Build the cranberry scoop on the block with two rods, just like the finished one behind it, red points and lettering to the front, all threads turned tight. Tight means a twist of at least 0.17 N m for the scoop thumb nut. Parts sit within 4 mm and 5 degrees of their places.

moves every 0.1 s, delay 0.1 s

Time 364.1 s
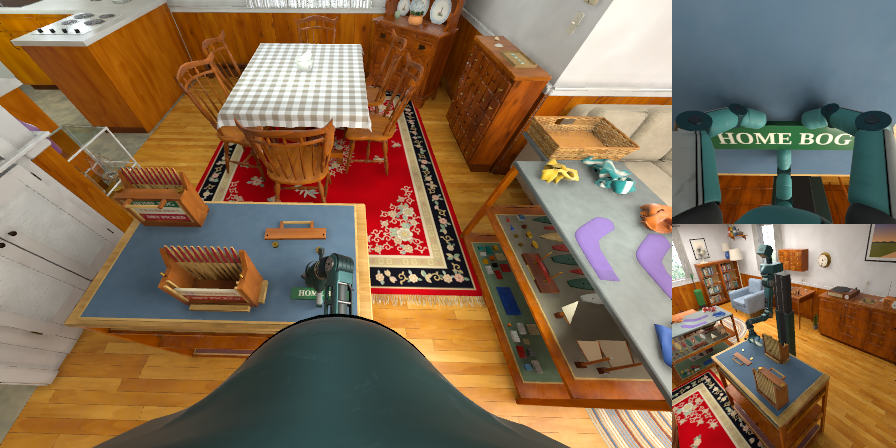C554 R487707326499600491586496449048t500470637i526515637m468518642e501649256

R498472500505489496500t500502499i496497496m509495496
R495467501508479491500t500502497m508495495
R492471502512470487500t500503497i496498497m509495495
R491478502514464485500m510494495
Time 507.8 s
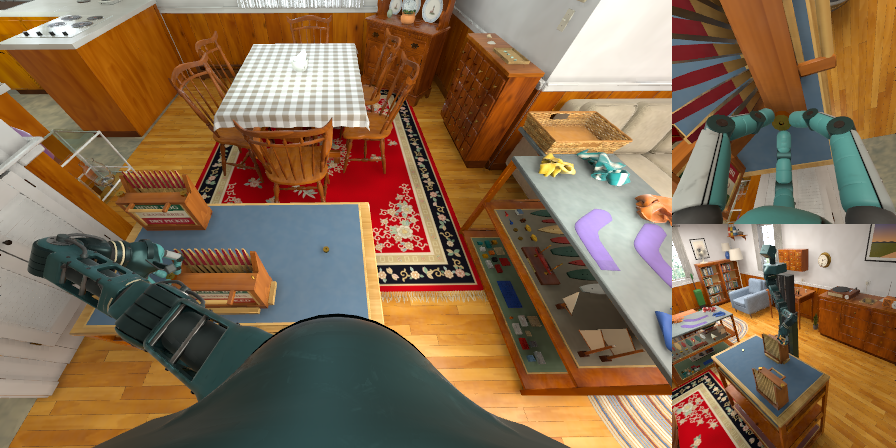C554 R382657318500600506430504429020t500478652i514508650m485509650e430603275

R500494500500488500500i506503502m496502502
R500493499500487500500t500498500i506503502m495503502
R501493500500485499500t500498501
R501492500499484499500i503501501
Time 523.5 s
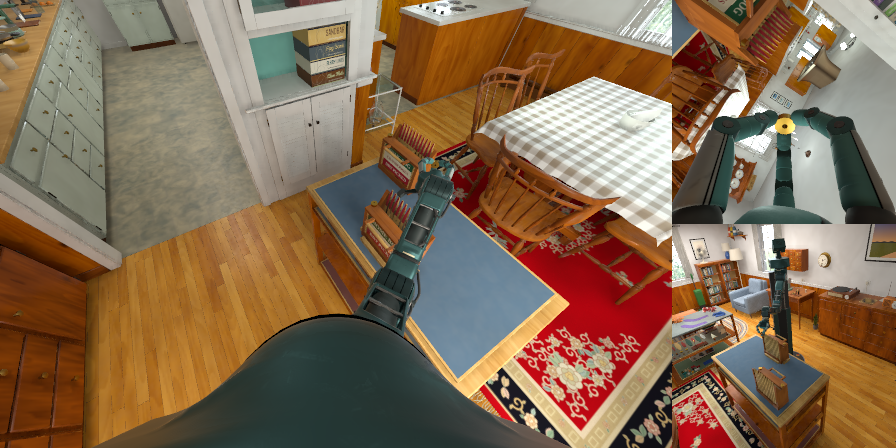C554 R580628401536511593500401512019t500483652i516509652m485509652e527627296

Ri491493496 B487499574
Ri492493496 B487499570
Ri492493496 B488499566
R501499499i491493495 B489499561
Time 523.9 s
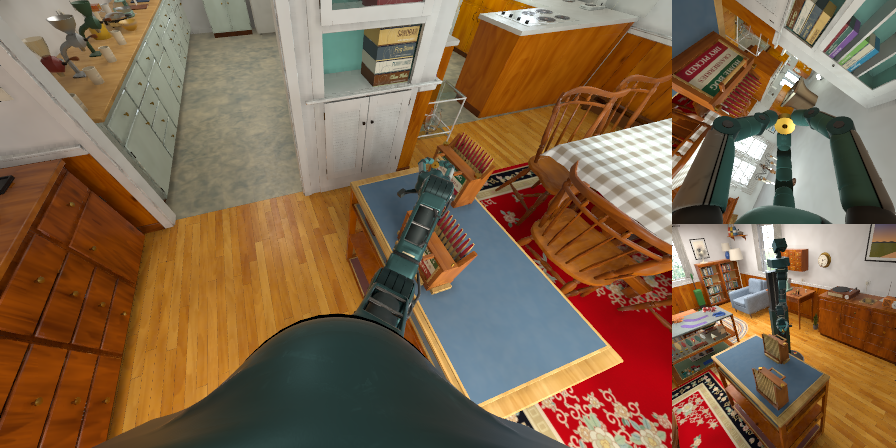C554 R580628401536511593500401512019t500483652i516509652m485509652e528627296

Ri491493495 B490499555
Ri491493495 B491499550
Ri491493495 B492499545
R501500500i491493495 B493499539
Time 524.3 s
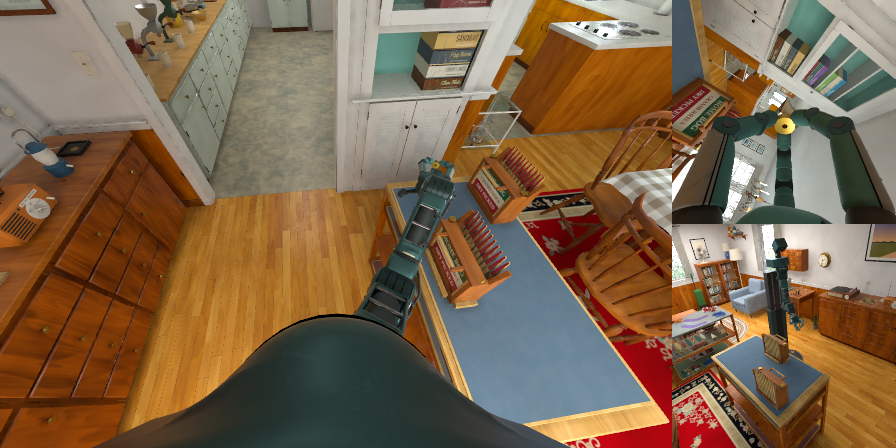C554 R581628401536511593500401512019t500483652i516509652m485509652e528627296

Ri492493495 B494499533
Ri492493496 B496499527
R501500500i492493496 B497499520
Ri492493496 B498499513
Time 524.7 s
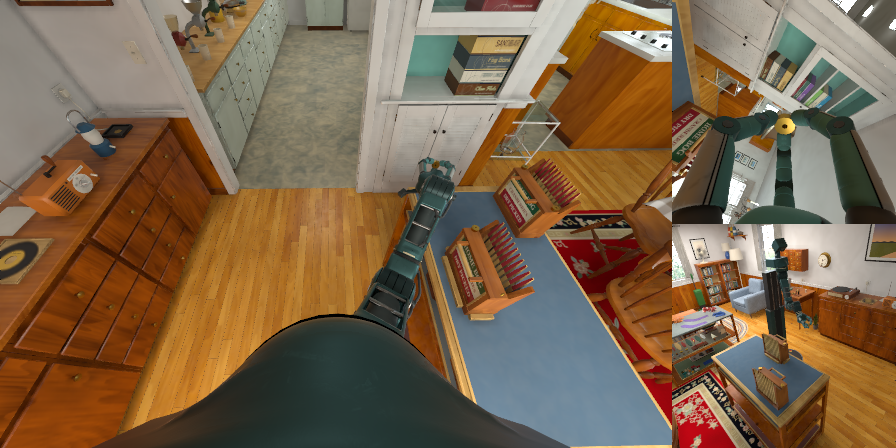C554 R581628401536511593500401512019t500483652i516509652m485509652e529627296

R501501500i491492495m509496496 B499499507
R501500499i491492495
Ri491492495
Ri491492495
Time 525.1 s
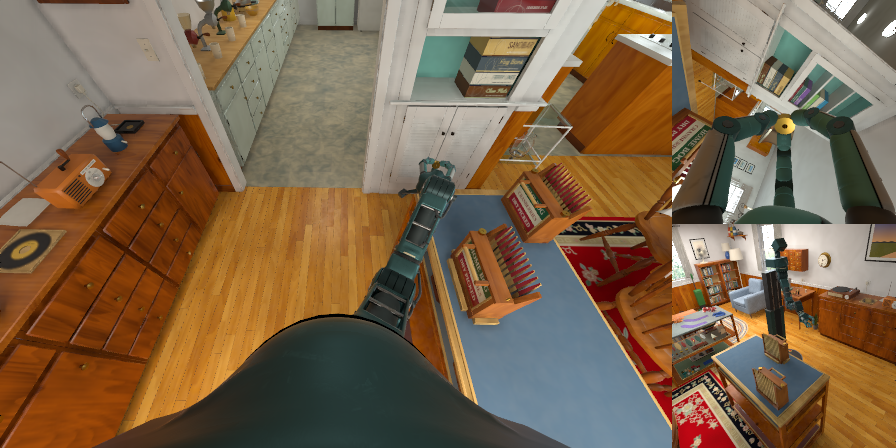C554 R581628401536511593500401512019t500483652i516509652m485509652e530627296

Ri491492495
Ri491492495
Ri491492495
Ri491492495m509496496
Ri491492495
Ri491492495m509496496
Ri491492495m509496496 B500500500
R502502495498498498500i491492495m509496496
R507504488494494495500i491492495m509496496
R513508479490489491500i491492495m509496496
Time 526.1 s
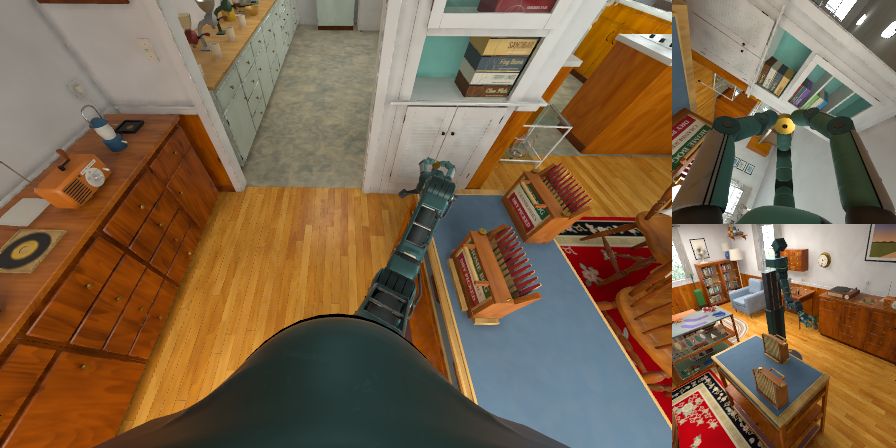C554 R582629399534512593498401514019t500483652i516509652m485509652e531627294

R518510470486484487500i491492495m508496496
R520513462483481484500i491492495m508496496
R521513459482480484500i491492495m509495496
R521514458481479484500t501508497i490491495m510495495
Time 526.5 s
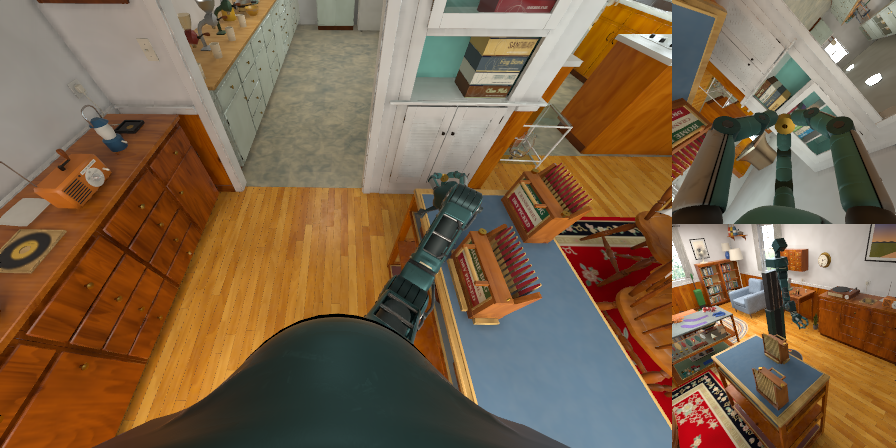C554 R589634386514528595473409531019t500483652i516509652m485509652e538627289

R520513458481479483500i490491495m510495495
R519513457481479484500i490491495m510495495
R519512457481478484500i490491494m510495495
R519512456481478484500i490491494m510495495
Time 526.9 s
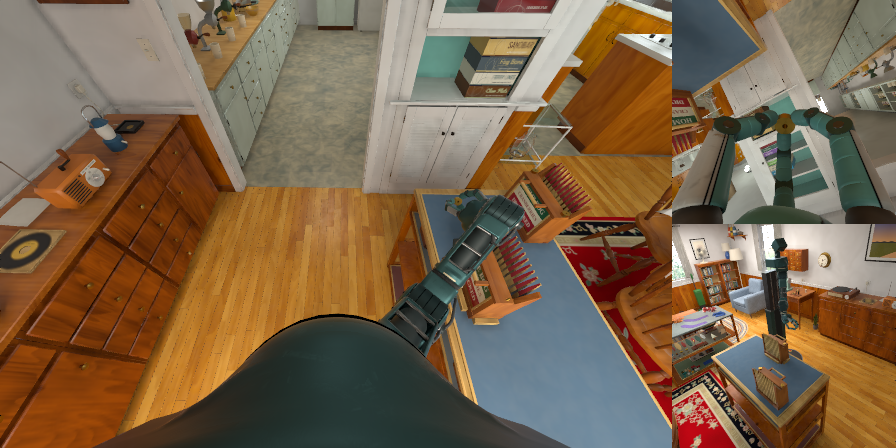C554 R597640367495553585441430541019t500483652i516509652m485509652e546625284

R519511455480478485500i490491494m510495495
R518511455480478485500i490491494m510495495
R518511456480478485500t501508496i490491494m510495495
R518511456480478486500i490491494m510495495
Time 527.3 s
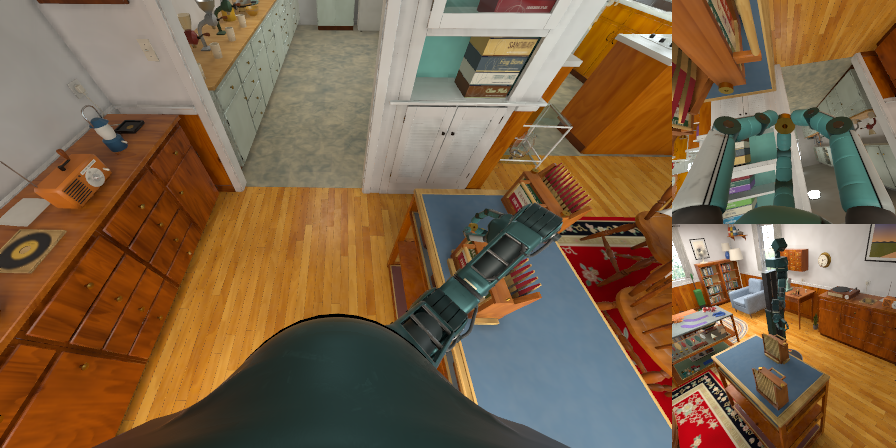C554 R605646347486577562416457533019t500483652i516509652m485509652e551623281

R518511455480478486500i490491494m510495495
R518511455480478486500i491492494m510495495
R518511456480478486500i491492494m510495495
R518511457480478487500i490491494m510495495
